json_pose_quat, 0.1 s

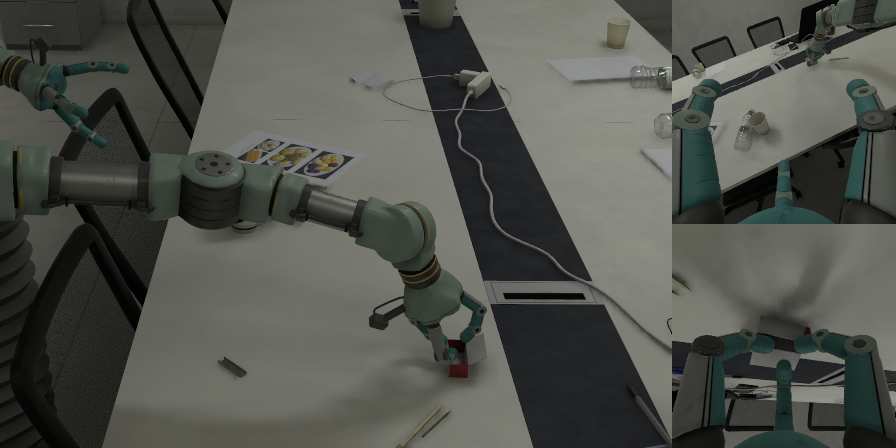R 593 -697 34, 34 -22 -91, 83 53 19, 26, tips 0 -21 133, 18 10 132, -18 10 133. L 435 -11 281, 45 -85 -27, -81 -52 26, 142, tips 0 82 147, 71 -41 147, -71 -41 147. Camera -410 -1383 890, 64 60 -47, 69 -72 2
{"right": {"position": [0.593, -0.697, 0.034], "rotation": [0.208, 0.485, 0.850, -0.009], "gripper": 0.026, "thumb": [0.000, -0.021, 0.133], "index": [0.018, 0.010, 0.132], "middle": [-0.018, 0.010, 0.133]}, "left": {"position": [0.435, -0.011, 0.281], "rotation": [0.378, 0.735, -0.312, 0.469], "gripper": 0.142, "thumb": [0.000, 0.082, 0.147], "index": [0.071, -0.041, 0.147], "middle": [-0.071, -0.041, 0.147]}}

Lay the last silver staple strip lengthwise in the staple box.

{"right": {"position": [0.592, -0.696, 0.037], "gripper": 0.028, "thumb": [0.000, -0.023, 0.133], "index": [0.019, 0.011, 0.132], "middle": [-0.019, 0.011, 0.133]}}
